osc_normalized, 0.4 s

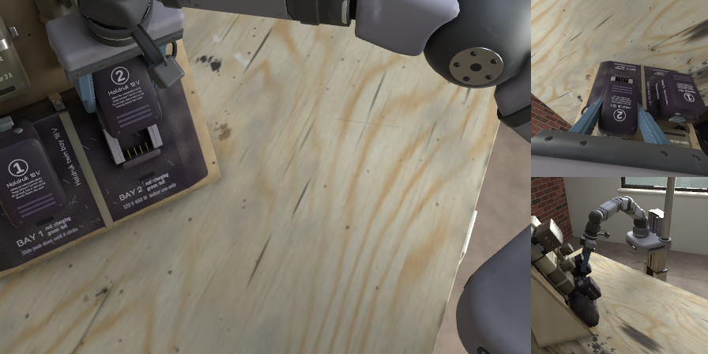R 580 314 1134, 35 -6 -94, 15 99 0, 71. Camera 41 528 1739, 44 -37 -82, -63 -78 1

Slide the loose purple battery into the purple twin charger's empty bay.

[-0.030, 0.004, -0.072, 0.000, 0.000, 0.000, 0.05]
